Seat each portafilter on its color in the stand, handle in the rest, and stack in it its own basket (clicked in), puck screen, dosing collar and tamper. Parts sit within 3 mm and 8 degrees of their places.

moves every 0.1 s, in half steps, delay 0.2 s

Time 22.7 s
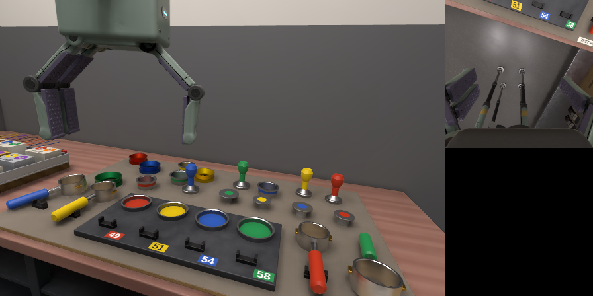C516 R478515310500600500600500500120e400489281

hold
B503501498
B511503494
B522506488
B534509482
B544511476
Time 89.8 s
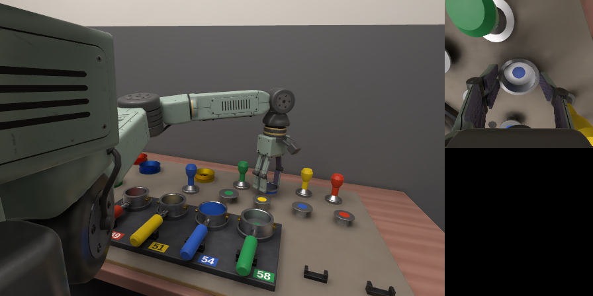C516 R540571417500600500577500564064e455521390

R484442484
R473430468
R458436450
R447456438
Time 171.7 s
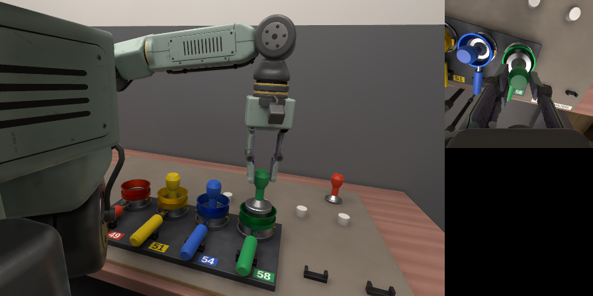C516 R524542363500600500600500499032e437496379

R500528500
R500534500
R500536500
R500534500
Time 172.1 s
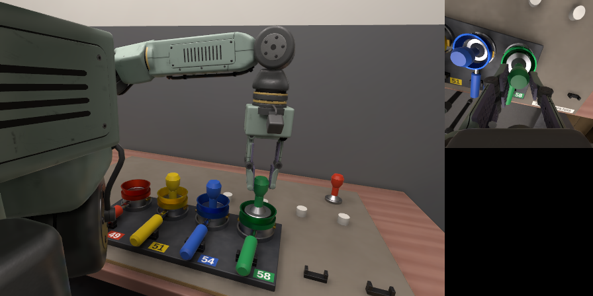C516 R524548363500600500600500499032e436499380

R500520500
R500504500
hold
hold
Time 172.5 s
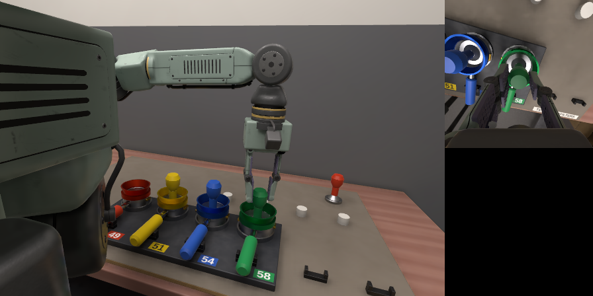C516 R524552363500600500600500499032e436501381

R500502500500500500510
R500502500500500500509
hold
hold
R500490500
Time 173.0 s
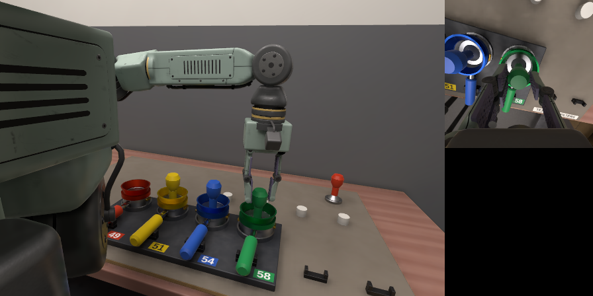C516 R524553363500600500600500499041e436501381

R500472500
R503462503
R512464508
R529476520500500500504
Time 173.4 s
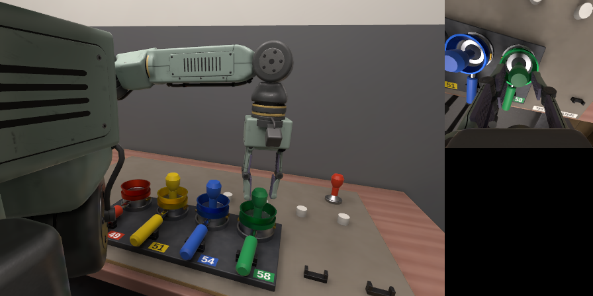C516 R524549363500600500600500499041e436499380

R552484539
R569490553
R577494560
R580498563
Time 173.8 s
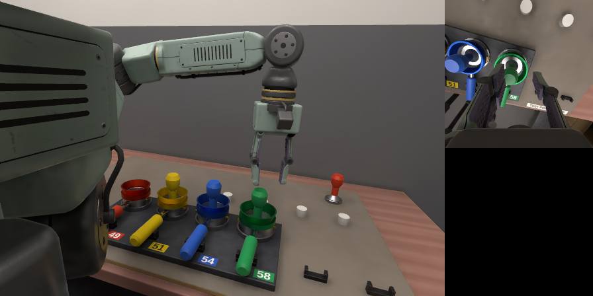C516 R533544369500600500600500499045e446497382

R583500561
R583502561
R584502564
R584502564
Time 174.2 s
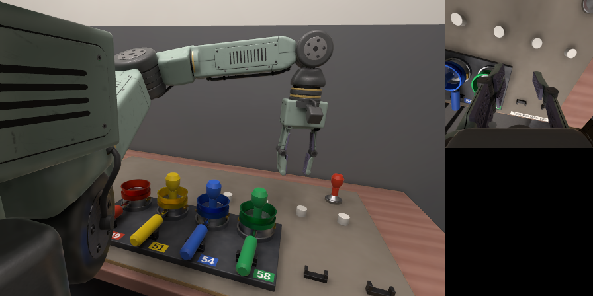C516 R550543382500600499600500499045e464499383

R584500564
R584502564
R584504564
R581510561
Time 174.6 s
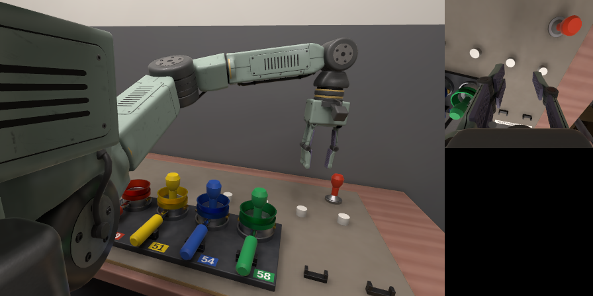C516 R568543396500600499600500499045e484502381

R579518560
R562526548
R539534530
R518526515503500499500
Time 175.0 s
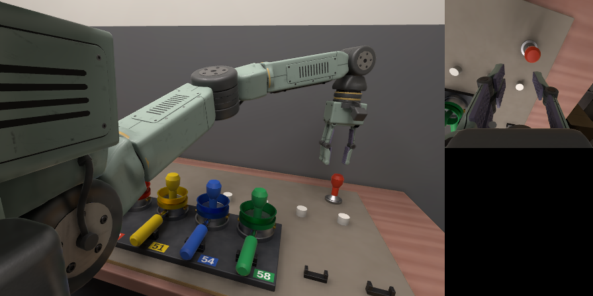C516 R585546409500600499600500499045e507507373

R506514506
hold
R499500502
hold
